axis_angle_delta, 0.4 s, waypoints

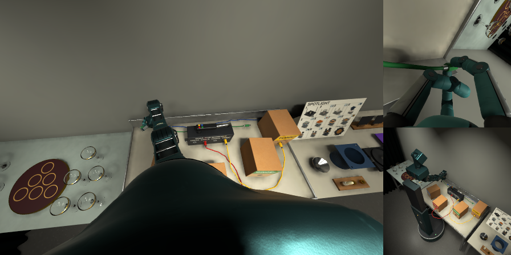R 606 202 951, 13 70 -71, 13 70 71, 24, tips 0 30 106, 14 8 153, -13 8 152. Base. Camera 96 -14 1709, 50 -11 -86, -20 -98 0

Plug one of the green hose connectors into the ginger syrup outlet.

position: -0.4 2.7 13.4; rotation: 0.98 -0.16 0.05 26.6; gripper: 0.9; thumb: 0.0 0.0 0.0; index: -1.6 -0.9 -0.9; middle: 1.6 -0.9 -0.9
base: 0.0 0.0 0.0
